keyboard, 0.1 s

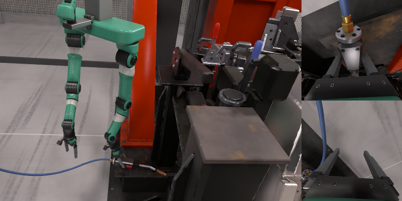R -422 1231 1175, 0 100 0, -80 0 60, 80. L -67 1292 1172, 40 91 -5, 13 -1 99, 52. Base. Camera 1571, 5 54 84, 100 -9 0

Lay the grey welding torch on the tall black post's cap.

L> a4 r15 s6 x10
